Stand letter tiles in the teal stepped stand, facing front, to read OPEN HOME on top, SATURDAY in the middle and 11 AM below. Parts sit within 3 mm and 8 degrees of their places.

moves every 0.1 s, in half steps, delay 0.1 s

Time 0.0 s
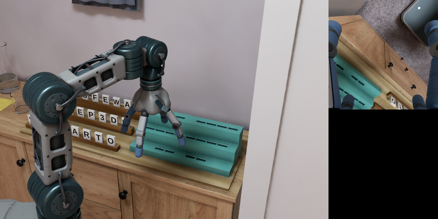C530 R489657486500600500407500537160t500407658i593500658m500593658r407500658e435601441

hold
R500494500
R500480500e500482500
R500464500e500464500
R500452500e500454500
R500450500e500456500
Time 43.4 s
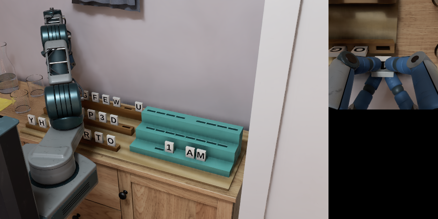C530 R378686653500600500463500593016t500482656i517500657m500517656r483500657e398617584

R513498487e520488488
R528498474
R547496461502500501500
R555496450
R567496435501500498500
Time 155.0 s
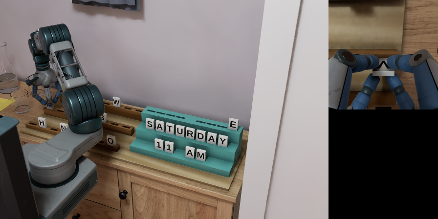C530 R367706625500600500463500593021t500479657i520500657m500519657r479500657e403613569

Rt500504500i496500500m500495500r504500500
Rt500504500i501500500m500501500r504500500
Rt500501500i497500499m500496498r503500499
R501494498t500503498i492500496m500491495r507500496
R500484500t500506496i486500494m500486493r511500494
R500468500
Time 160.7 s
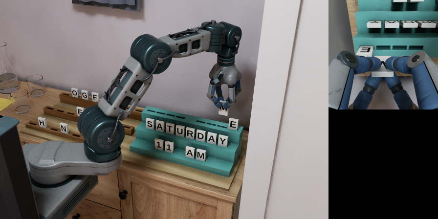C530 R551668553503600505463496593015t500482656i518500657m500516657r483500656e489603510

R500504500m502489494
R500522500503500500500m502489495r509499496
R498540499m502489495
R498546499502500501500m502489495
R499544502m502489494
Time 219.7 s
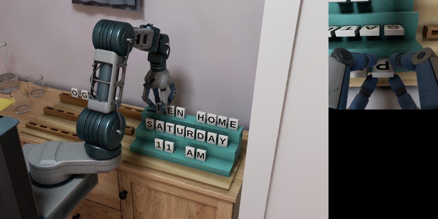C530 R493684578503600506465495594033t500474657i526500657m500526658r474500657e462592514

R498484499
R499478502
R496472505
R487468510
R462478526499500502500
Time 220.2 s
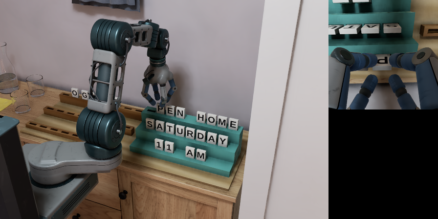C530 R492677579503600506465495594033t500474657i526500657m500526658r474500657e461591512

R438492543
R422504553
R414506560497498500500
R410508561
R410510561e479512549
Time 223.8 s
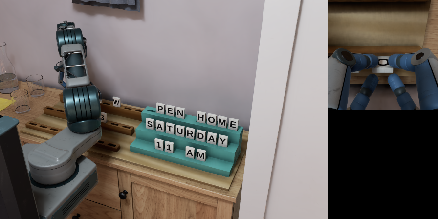C530 R392702647500600500463500593026t500477657i523500657m500523658r477500657e413621580

Rt500504500m500495500r504500500
Rt500504500i495500500m500495500r504500500
Rt500505500i495500500m500494500r504500500
Rt500501500i499500500m500498499r500500501
Rt500502499i495500498m500494497r504500498
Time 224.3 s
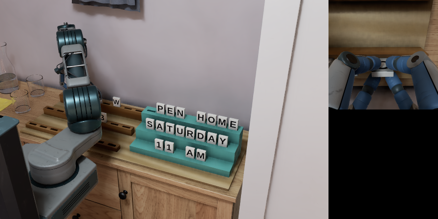C530 R391703647500600500463500593017t500482658i519500658m500518659r480500658e413621580

R500494500t500505497i490500495m500489494r509500495
R500484500t500508496i487500493m500486493r512500493
R500468500t500507496m500487493
R500456500i489500494m500488494r509500496
R500446500
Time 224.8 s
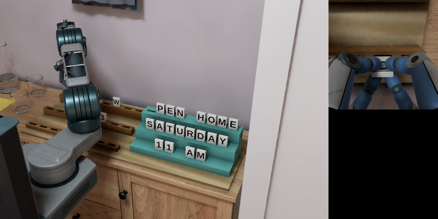C530 R391697647500600500463500593015t500483657i517500657m500517657r483500656e413619580

R500442500e503488490
R500452500
R501464498
R500480500
hold
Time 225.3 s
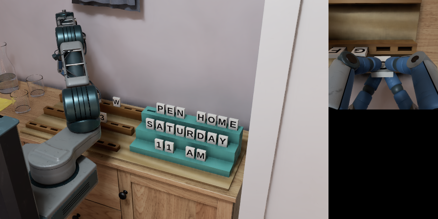C530 R391686647500600500463500593014t500483656i517500657m500517657r483500656e413617578

hold
hold
hold
R515498491
R529494480503500500500
R546488468
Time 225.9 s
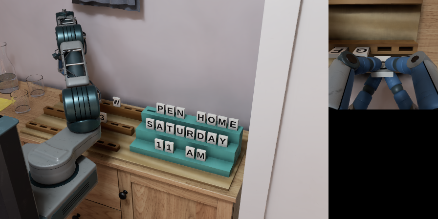C530 R394686646500600501463499593014t500483656i517500657m500517657r483500656e415615576

R558486456
R572484448
R583482441501500498500
R587478439
R587478439
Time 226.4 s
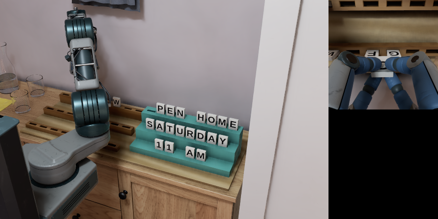C530 R413681632501600503463498593014t500483656i517500657m500517657r483500656e429604561

R587480439500500500500
R588480437
R588480437e551478433
R587480439e547480435
R587480439501502498500e542482434
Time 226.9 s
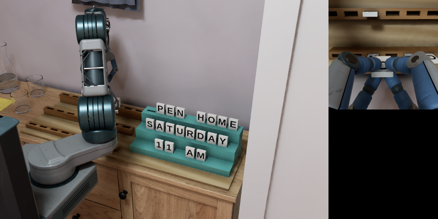C530 R437676615501600503463497593014t500483656i517500657m500517657r483500656e443596543

R587480439
R587482439
R587482439
R587482439501500498500
R585482438
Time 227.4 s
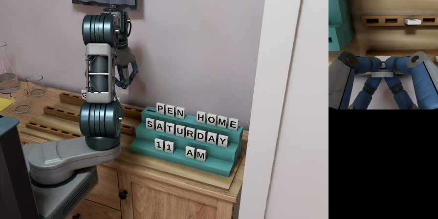C530 R460671599502600505464496593014t500483656i517500657m500517657r483500656e452592525

R584486439
R582488442
R570492451
R557496461501502498500
R540500473
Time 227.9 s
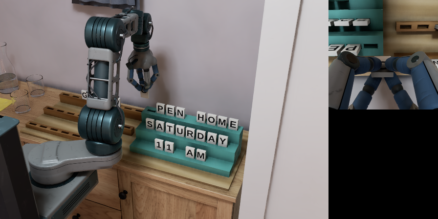C530 R480668585502600506464495593014t500483656i517500657m500517657r483500656e457590514

R525502481
R512502492
R504500498
R500500500501500498500
hold
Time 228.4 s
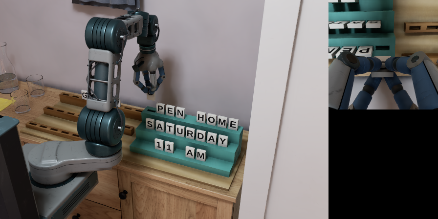C530 R483669583503600507465495593014t500483656i517500657m500517657r483500656e458590512

hold
R500520500
R500540500
R500548500
R498544499
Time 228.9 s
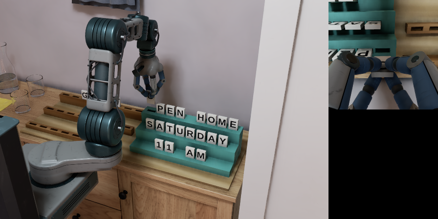C530 R483675583503600507465495593014t500483656i517500657m500517657r483500656e458590513

R498534499
R500526500
R500522500
R500518500
R500514500i489500494m501488493
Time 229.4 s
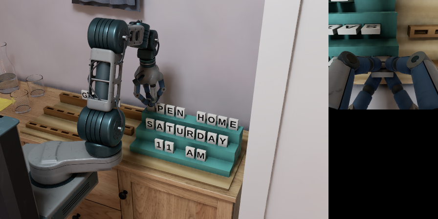C530 R483683582503600507464495593014t500483656i517500657m500517657r483500656e459591515

R500512500
R500508500m501488494
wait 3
Rt500503499i494500497m501494497r504500498
Rt500499500i501500500m500500499r501500500
Rt500498500i502500500m500502500r498500500
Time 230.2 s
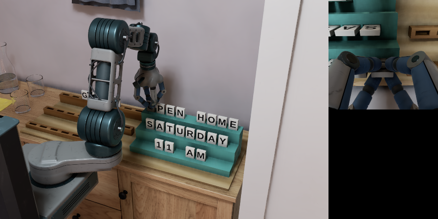C530 R483684582503600507465495593015t500483657i518500657m500517657r482500656e459591515

Rt500496500i504500500m500504500r496500500
Rt500494500i506500500m500508500r493500500
Rt500493500i507500500m500508500r492500500
Rt500495501r495500501
Ri502500501m500502501r498500501
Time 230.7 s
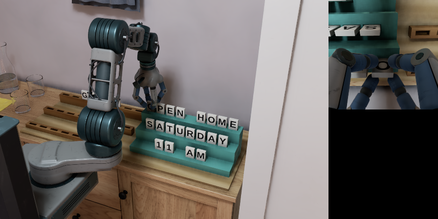C530 R483684582503600507465495593033t500474657i526500657m500526657r474500657e459591515

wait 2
R500498500
R498494499
R498486499
R500480500
R497474500
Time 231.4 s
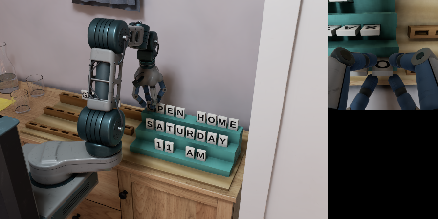C530 R483682582503600507465495593033t500474658i526500658m500526658r474500658e459591514

R493466502497500500500
R476462504t500489500i512500500m500511500r489500500
R450466509497498500500t500485500i516500500m500515500r484500500
R423472513r486500500
R408480516498500503500
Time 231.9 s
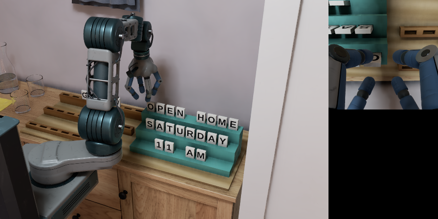C530 R473673584503600505464496593058t500461658i539500658m500538658r462500658e455589513

R399486517498500503500
R399490517
R397494517497500500500
R397498517496500502500
R399502517e482506526
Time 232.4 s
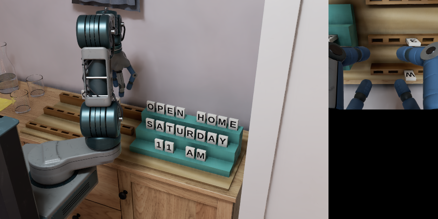C530 R446671588502600503464498593063t500459658i542500658m500541658r459500658e448588516

R402502517498498503500
R412502512
R425504514
R444504509499500502500
R463502504498498503500
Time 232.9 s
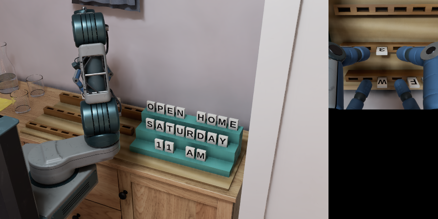C530 R424671592501600501463499593063t500459658i542500658m500541658r459500658e443589523

R479502504
R492502504499500502500
hold
hold
hold
